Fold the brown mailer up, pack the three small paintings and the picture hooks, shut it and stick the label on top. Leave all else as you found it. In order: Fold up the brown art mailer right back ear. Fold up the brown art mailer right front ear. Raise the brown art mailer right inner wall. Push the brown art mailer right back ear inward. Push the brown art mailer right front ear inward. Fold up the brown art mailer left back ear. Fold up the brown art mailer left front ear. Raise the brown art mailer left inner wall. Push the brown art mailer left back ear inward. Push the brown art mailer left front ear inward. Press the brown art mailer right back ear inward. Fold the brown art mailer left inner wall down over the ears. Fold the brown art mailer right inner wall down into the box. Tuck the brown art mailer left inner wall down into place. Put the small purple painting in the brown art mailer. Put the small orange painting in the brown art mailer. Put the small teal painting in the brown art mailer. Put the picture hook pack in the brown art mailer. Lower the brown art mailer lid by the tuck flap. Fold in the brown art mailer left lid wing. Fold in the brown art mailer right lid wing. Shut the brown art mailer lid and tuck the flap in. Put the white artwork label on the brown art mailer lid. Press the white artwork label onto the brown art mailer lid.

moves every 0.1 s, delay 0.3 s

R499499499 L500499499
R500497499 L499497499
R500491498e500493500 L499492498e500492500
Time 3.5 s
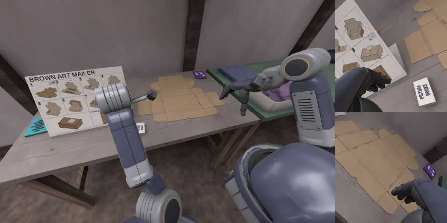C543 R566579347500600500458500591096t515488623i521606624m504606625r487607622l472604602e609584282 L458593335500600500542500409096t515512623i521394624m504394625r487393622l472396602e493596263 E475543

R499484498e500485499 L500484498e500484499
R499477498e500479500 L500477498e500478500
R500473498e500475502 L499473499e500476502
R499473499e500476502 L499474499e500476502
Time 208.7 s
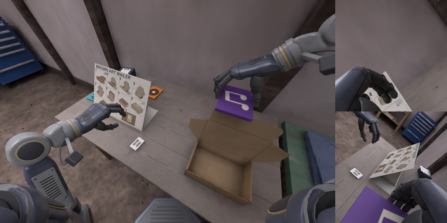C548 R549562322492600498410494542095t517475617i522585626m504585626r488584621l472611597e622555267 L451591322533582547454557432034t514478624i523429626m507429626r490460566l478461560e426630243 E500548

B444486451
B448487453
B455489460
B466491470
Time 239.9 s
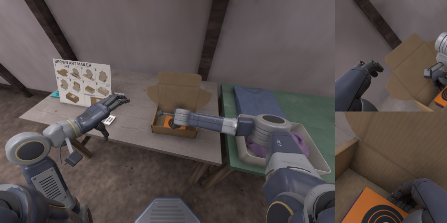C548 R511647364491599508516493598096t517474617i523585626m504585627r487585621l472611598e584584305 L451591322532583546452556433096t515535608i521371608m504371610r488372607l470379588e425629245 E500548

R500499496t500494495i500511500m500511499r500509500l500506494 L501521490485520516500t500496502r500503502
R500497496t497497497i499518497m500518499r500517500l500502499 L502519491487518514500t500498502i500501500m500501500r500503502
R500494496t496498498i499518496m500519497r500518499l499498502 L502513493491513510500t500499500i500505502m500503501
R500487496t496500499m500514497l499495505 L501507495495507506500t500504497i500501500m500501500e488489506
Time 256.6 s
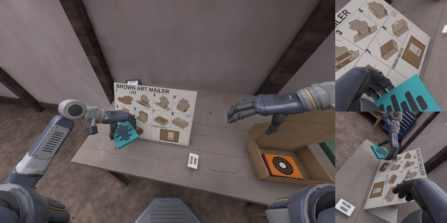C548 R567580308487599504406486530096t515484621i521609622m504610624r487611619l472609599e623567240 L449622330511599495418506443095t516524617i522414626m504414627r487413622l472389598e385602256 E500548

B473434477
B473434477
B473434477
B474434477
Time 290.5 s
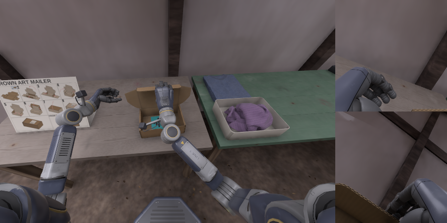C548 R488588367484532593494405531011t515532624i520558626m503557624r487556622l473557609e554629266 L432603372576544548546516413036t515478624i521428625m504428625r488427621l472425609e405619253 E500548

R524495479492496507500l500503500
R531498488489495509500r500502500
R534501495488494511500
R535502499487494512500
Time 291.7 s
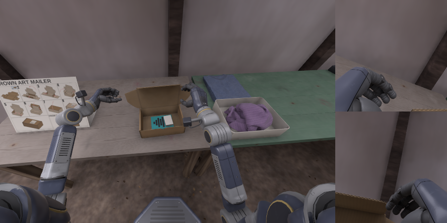C548 R519588357452553570516427566037t515521624i521572625m504573625r487573622l473575609e559632248 L432603372576544548546516413036t515478624i521428625m504428625r488427621l472425609e405619253 E500548

R537516539478489520500
R532516541479490519500
R516515543483492515500
R499515544489495510500
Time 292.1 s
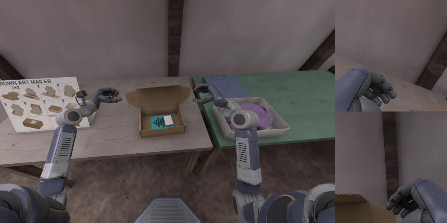C548 R535593365429555544519455587037t515521624i521572625m504573625r487573622l473575609e572628260 L432603372576544548546516413036t515478624i521428625m504428625r488427621l472425609e405619253 E500548

R489513538494498506500
R487511528497499503500
R491506515498500501500
R496502505
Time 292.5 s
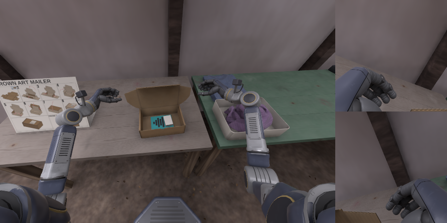C548 R543600383413545521514483597037t515521624i521572625m504573625r487573622l473575609e581617277 L432603372576544548546516413036t515478624i521428625m504428625r488427621l472425609e405619253 E500548

hold
hold
hold
hold
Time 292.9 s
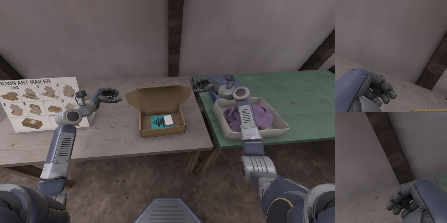C548 R539603391412543518513487598037t515521624i521572625m504573626r487573622l473575609e580614283 L432603371576544548546516413036t515478624i521428625m504428625r488427621l472425609e405619253 E500548

hold
R499500498
hold
R500500499
hold
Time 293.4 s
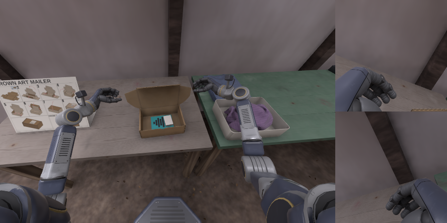C548 R539603391412544518514487598037t515521624i521572625m504573626r487573622l473575609e580614283 L432603372576544548546516413036t515478624i521428625m504428625r488427621l472425609e405619253 E500548

hold
R496500495503501499500 L507500502501501501500
R490500491505502497500 L515500505502502502500
R483500490504502497500 L521501505502502502500
R479501492 L524501504
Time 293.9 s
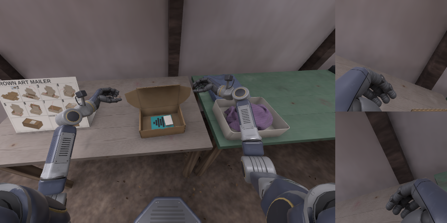C548 R539603391412544519514486598037t515521624i521572625m504573626r487573622l473575609e580614283 L433603372576544548546516413036t515478624i521428625m504428625r488427621l472425609e405619253 E500548

R480501494e497503497 L521501502501501501500
R485500496 L515500501
R492500498 L508500500
hold
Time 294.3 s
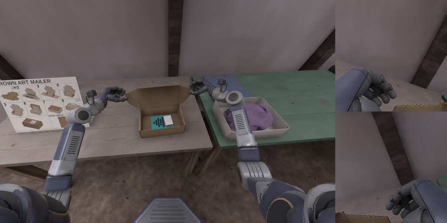C548 R531604388414546523516481597037t515521624i521572625m504573626r487573622l473575609e577618279 L442604374576545547544519412036t515478624i521428625m504428625r488427621l472425609e407620256 E500548

L500499499
hold
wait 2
L500500499
L499500499
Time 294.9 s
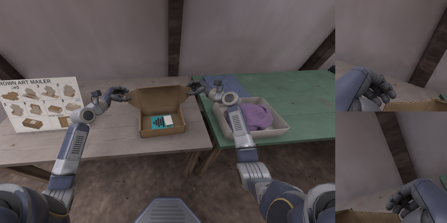C548 R528604387414545523515481597037t515521624i521572625m504573626r487573622l473575609e577618279 L445604375576545547543519412036t515478624i521428625m504428625r488427621l472425609e408620257 E500548

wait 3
Rt500505500i500496500m500495500r500495500l500496500 Lt500495500i500504500m500505500r500505500l500505500
hold
Rt500505500i500496500m500494500r500495500l500496500 Lt500495500i500504500m500505500l500505500
Rt500504500i500496500m500494500r500495500l500495500 Lt500495500i500504500m500505500r500505500l500505500
Rt500504500i500496500m500495500r500495500l500495500 Lt500496500i500504500m500505500l500505500
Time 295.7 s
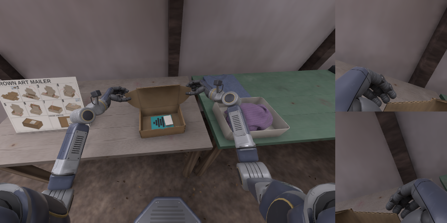C548 R528604387414545523515481597035t515522624i521571625m504572626r487572622l473574609e577618279 L444604375576545547543519412034t515478624i521428625m504429625r488428621l472426609e408620256 E500548

Ri500496500m500494499r500495500l500495500 Lt500496500i500505500m500505500r500504500l501505500
Rt500504500i500496500m500494500r500495500l500495500 Lt500496500i500505500m500506500r500505500l501505500
Rt500504500i500496500m500495500r500495500l500495500 Lt500496500i500505500m500505500l500505500
Ri500496500m500495500r500495500l500495500 Lt500495500i500505500m500506500r500505500l500505500
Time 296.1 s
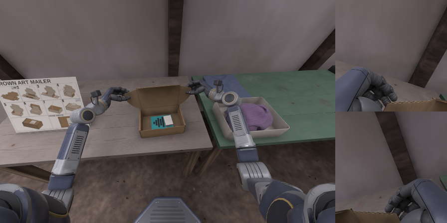C548 R528604387414545523515481597023t515528624i521566625m504564626r487565622l473568609e577618279 L444604375576545547543519412021t515471624i521434625m504435626r488435621l472433609e408620256 E500548

Rt499504500i500496500m500495500r500495500l500495500 Lt500495500i500505500m500506500r500505500l500505500
Rt499504500i500496500m500495500r500495500l500495500 Lt500495500i500505500m500506500r500505500l500505500
Rt500504500i500496500m500495500r500494500l500495500 Lt500495500i500505500m500506500r500505500l500505500
Rt500505500i500496500m500496500r500495500l500495500 Lt500495500i500505500r500505500l500505500
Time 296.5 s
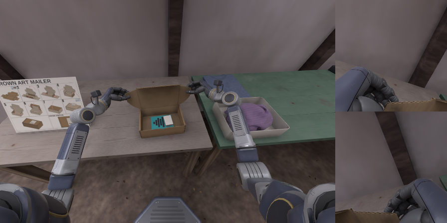C548 R528604387414545523515481597013t516532624i521561625m504558625r487559622l473562609e577618279 L444604375576545547543519412011t515466625i521440625m504442626r488440621l472439609e408620256 E500548

Rt500505500i500495500l500495500 Lt500500499i500505500m500501499r500505500
Rt500499500i500495500m500499499r500499499 Lt500494498i500502499m500503498r500505500l500505500
Rt500502499m500498499r500498499 Lt501488495i500504497m500504497r500501499
Rt501507498i500499499m500497499l500496500 Lt501483494i500505497m500504498r500502499
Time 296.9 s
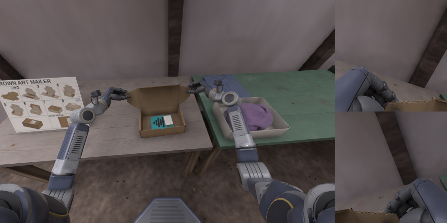C548 R528604387414545523515481597004t515536624i521556625m504552626r487553622l473556609e577618279 L444604375576545547543519412001t515463625i521446626m504447627r488445622l472445609e408620256 E500548

Rt501514496i500497498m500496499
Rt501516495i500495497m500495498r501498499
Rr501497499 Lt501486495m500505498
Ri499493497m501494497
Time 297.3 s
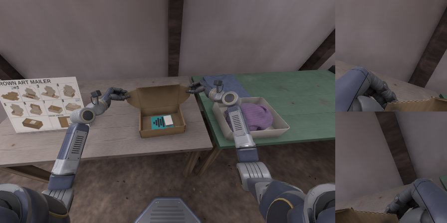C548 R528604387414545523515481597001t515536624i521553625m504552626r487552622l473552610e577618279 L444604375576545547543519412000t515461624i521447625m504448625r487447622l472450609e408620256 E500548

hold
hold
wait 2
R501498499
hold
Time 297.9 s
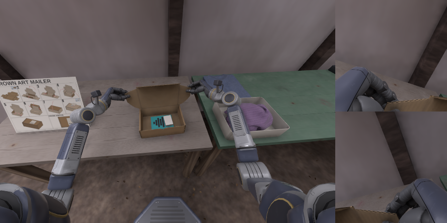C548 R528604387414545522515481597000t515539624i521553625m505552626r488552622l473549609e577618279 L444604375576545547543519412000t515461624i521447625m503448626r487448622l472450609e408620256 E500548

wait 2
R501499496500505500500 L501499496499495500500r501503499
R501499493500510500500 L502500493499490499500
R500500488499516500500 L504500489500484499500
R499500485499521501500 L506500486499479499500
R497500483498524501500 L509500485497476498500
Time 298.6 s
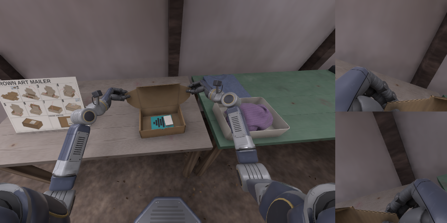C548 R528604386415546527520481596000t515539624i521553625m505552626r488552622l473549609e576619278 L445604374573546550547519414000t515461624i521447625m503448626r487448622l472450609e409621256 E500548

R495500483496524502500i500495498 L510500485496475497500
R492500483493522504500 L512500486495478495500t501487495r501506497
R490500484491520505500 L513500487494481493500
R487500485491518507500 L515500489494482491500
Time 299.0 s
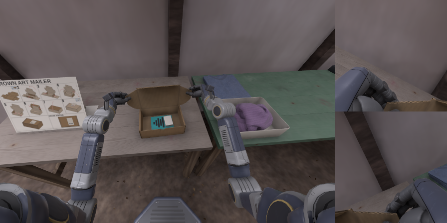C548 R528604382427546551549484586000t515539624i521553625m505552626r487553623l473549609e568626268 L446604370556546569572515432000t515461624i521447625m503447626r487446623l472450609e426629251 E500548

R485500487492518508500 L517500491494482490500i499504498r500504498e497495524
R484501488493517509500 L519501492496483490500e496493528
R484501488494517509500 L519502493497483490500e500493528
R484502490496516509500 L518502495498484490500
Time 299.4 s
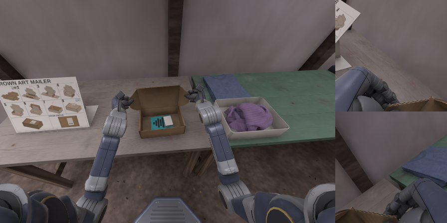C548 R525604376439547563570496571000t515539624i521552624m505552626r487553622l473549609e559629265 L450604365540547579588504453000t515461624i521448625m503448626r488447622l472450609e433631253 E500548

R484502492497515509500 L517502497500486490500
R485502493498512509500 L516502497501488491500
R487503493499509508500 L513503497501490493500i500502500r501502499
R490505490499507506500t502515495i500497499m500492496 L511505494501493494500
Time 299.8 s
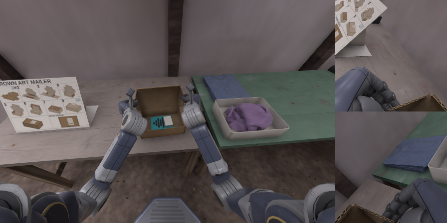C548 R520605372452545576587512548000t515538624i521552624m505552626r488552622l473549609e554628268 L457605362524545586597487480000t515462624i520448624m503448625r487448621l472450609e433628264 E500548

R493508487499505505500 L509508490501496495500
R495512484499501505500 L508512486500499495500
R497516481498498506500 L507516483500501495500
R499520481498496505500t503515495m500490495r501494497 L506520482500504495500t502485495m501508496
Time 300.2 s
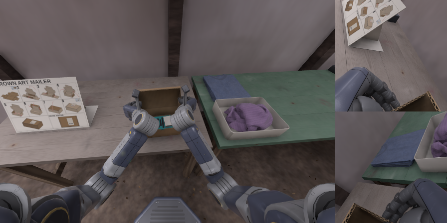C548 R517606369460541582592521534000t514538624i521552624m504554626r487553623l473549609e551628270 L461606360515540590597478494000t514462624i520448625m503446626r488447621l472450609e436627269 E500548

R500522482498495504500 L504522483500505496500
R501524484498493503500 L503523485499506497500
R502525487499492502500 L502523487499508499500
R503523490499491499500t504516495m501489495r500497499 L500522490499509502500
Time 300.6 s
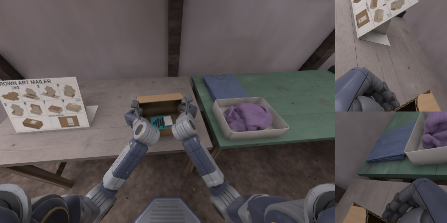C548 R517612362457538582590527535001t514538624i521552624m504555627r487554623l473549609e552630261 L462612353518538591596472493001t514462624i521448625m503445627r488447621l472450609e438630260 E500548

R504519494499491495500 L499518492499510504500
R503510499499491494500 L499509497498509505500t504486495m501510495r500499501
R501503501499493495500 L498501500498507505500
R499501502t506515495m502487494
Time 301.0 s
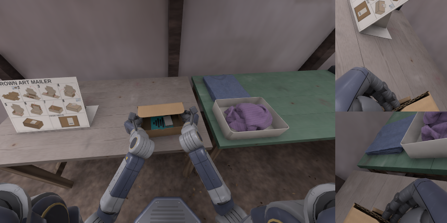C548 R519620357449538577586526544002t513537624i521552624m503555627r488550621l473549609e554633247 L462621348526538589595473484001t514462624i521447625m503445627r488450620l472450609e443633241 E500548

L501501501499502501500
R498502500498498500500
L502501500
hold
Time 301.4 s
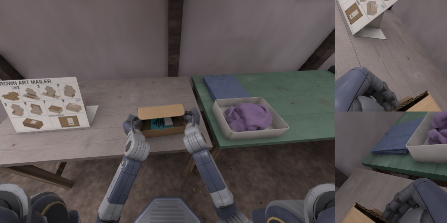C548 R520621357447541574585521549001t515537625i521553625m504555627r488549621l473549609e554633243 L461621348530541586595479477001t515462624i521447625m504445627r488449621l472450609e446632234 E500548

Rt502512496i499497499m500490495
Rt501505499i500499500m500496498
Rt500499500i500501500m500501500r500501500l500501500
Rt500498500i500502500m500502500r500502500l500502500
Rt500497500i500503500m500503500r500504500l500504500
Rt500496500i500504500m500504500r500505500l500505500
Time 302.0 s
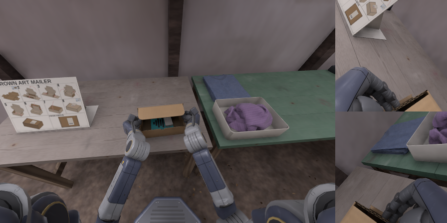C548 R520621357446542573584521550003t515537625i521553625m505555627r488549621l473549609e554633243 L461621348530541586595479477001t515462624i521447625m504445627r488449621l472450609e446632234 E500548

R500500500t500490500i500512500m500513499r500513500l500518500
Rt500483500i500523500m500520499r500523501l500524500
Rt500478500i500526500m500525498r500526501l500526500
Ri500517500m499516498l500516500
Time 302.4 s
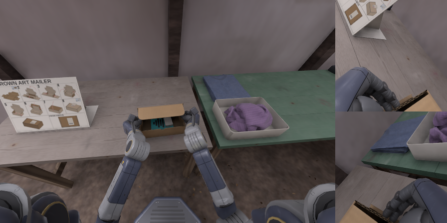C548 R520622357446542573584521550010t515533625i521557625m505559627r488554621l473554609e554633243 L461621348530541586595479477001t515462624i521447625m504445627r488449621l472450609e446632234 E500548

Rt500491499m499507499r500511500l500509499
Rl500505499
Lt503486496m501511495r500501500
hold
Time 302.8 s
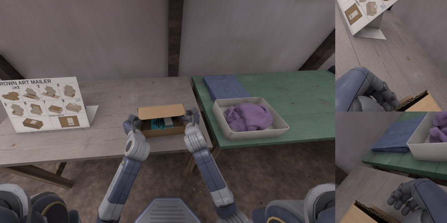C548 R520622357445542573584521550055t515513625i522582625m505583625r488579622l473581610e554633243 L461621348530541586595479477001t515462624i521447625m504445627r488449621l472450609e446632234 E500548

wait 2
R500500499
R502500495
R504500490
R508499485500499499500
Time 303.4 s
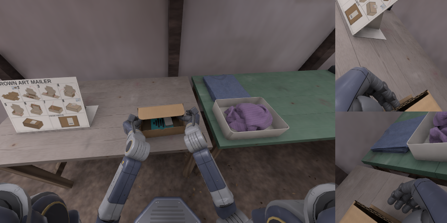C548 R520622357445542573584521550058t515511624i522583625m504583625r488584622l473585609e554633243 L461621348530541586595479477001t515462624i521447625m504445627r488450621l472450609e446632234 E500548

R513498482499497497500
R524497484496491491500
R533493489494483485500
R529483494492476479500
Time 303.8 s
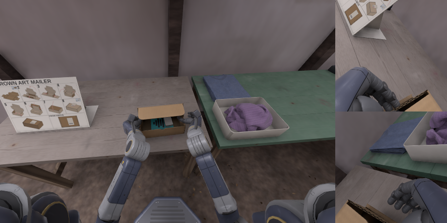C548 R522622352445543572583520551058t515511624i522583625m504583625r488584622l473585609e554633239 L461621348530541586595479477001t515462624i521447625m504445627r488450621l472450609e446632234 E500548

R518471496491472475500
R507464497490469472500
R499461497490468471500e521484586 Lt504486495m501511493
R487462500489470472500
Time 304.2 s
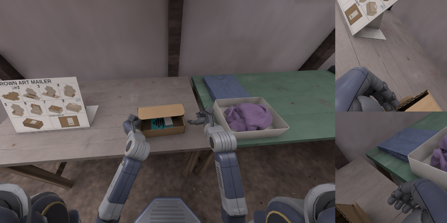C548 R534617347442563551570507571058t515511624i522583625m504583625r488584622l473586609e552633238 L461621348530541586595479477001t515462624i521447625m504445627r488450621l472450609e446632234 E500548

R476466503490472474500
R466470506491475477500
R460473509492478480500e497455559
R456478509493480482500e504451550 Lt502487496i500504498m500511495
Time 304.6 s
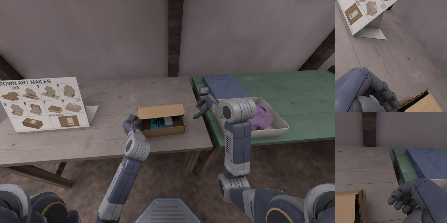C548 R532602346459590516532498595058t515511624i522583625m504583625r488584622l473586609e559626272 L461621348530541586595479477001t516462624i521447625m505445626r488450621l472450609e446632234 E500548

R453486507494482483500e503452541
R452497504495486486500e492462529
R451509501497489491500e481479516
R457520500498493495500
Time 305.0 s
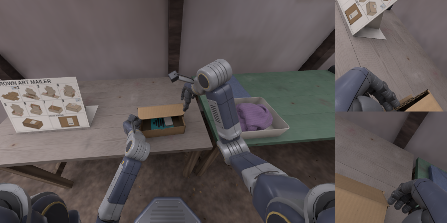C548 R516592348487599495500505600058t515511624i522583625m504583625r488584622l473586609e560606299 L461621347530541586595479477001t516462624i521447625m505445626r488450621l472450609e446632234 E500548

R470527500499496497500
R484527501
R494519501
R499511500
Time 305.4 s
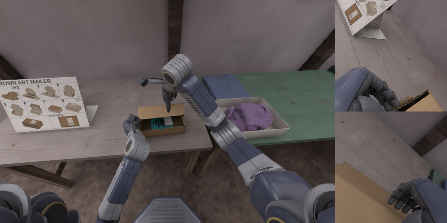C548 R497597349502599488486512598058t515511624i522583625m504583625r488584622l473586609e554595307 L461621347530541586595479477001t516462624i521447625m505445626r488450621l472450609e446632234 E500548

Ri499500500
R501503498
Rm500498501
Rt500501501i500499501
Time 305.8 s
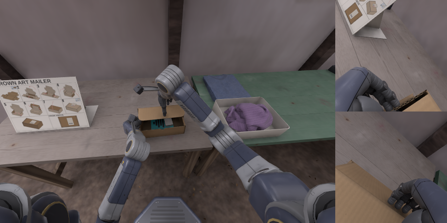C548 R494604350502599489486511598060t515510624i521584625m504585625r488584622l473586609e552599305 L461622347530542586595479477001t515462624i521446625m505445626r488450621l472450609e446632234 E500548

Lt502493498i500502499m500507497
Lt500499500i500501500m500501500
Rm501497500 Lt500501500i500499500m500499500r500498500l500498500
Rt500502500m501498500r500495500l500496500 Lt500503500i500497500m500497500r500497500l500497500
Rt500507499i500497499 Lt501504500i500496500m500496500r500495500l500496500
Rm500498499 Lt501507500i500493500m500492500r500489500l500490500
R501501498t500506499i500496499m500497499r500497500l499497500 Lt500514500i500485500m500486499r499483500l499481500
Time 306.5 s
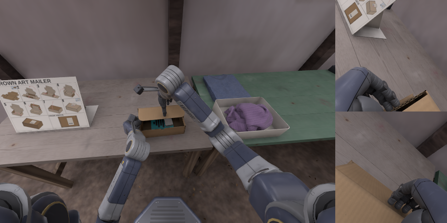C548 R494604350502599490486510598059t515510625i521583626m504584626r488584622l473586609e553599305 L462622348530542586595479477004t514463625i521445625m505444627r488449621l472450609e446632234 E500548

Rt500505500i500495500m500495500r500496500l500496500 Lt500521500i500483501m500480499r500472500l500474500
Rt500503500 Lt500525500i500475501m500479499r500473500l499474501
Rt500501500i500497500r500497500l500497500 Lt500526500i500473500m500477499r500472500l500474497
Rt500499500i500499500 Lt500524499i500474499m500480500r500478500l500479494
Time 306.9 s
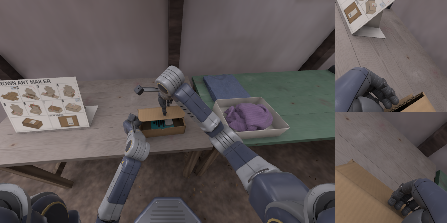C548 R494605350502599489486511598052t515516624i521582625m504583625r488579622l473581609e553599305 L462621348531541586595478477019t515470625i521437625m505435627r488438621l472439609e446632234 E500548

Rt500497500 Lm500483499r500485500l501486494
Lr500493500
Ri500501500m500499499 Ll500494497
Rt500498500
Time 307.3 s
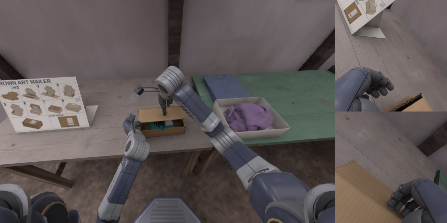C548 R494605349502599489486511598047t515518624i521579625m504580626r488575622l473577609e553600304 L462621348531541586595478477080t515501625i521405626m504408626r488404622l471407608e446632234 E500548

hold
hold
Rt500495500i500504500m500504500r500509500l500509500
Ri500505500 L500500497
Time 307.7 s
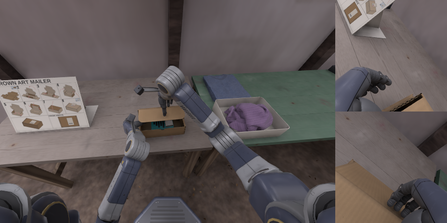C548 R494605349502599489486511598050t515515624i521580625m504580625r488575622l473577609e553600304 L462621347531542586595478477096t515509624i521398625m504398625r488397622l472399604e446632234 E500548

Ri500503500 L499500492
L498499486500501500500
L496499480500502500500
L489499478499506502500
L478498481498513506500
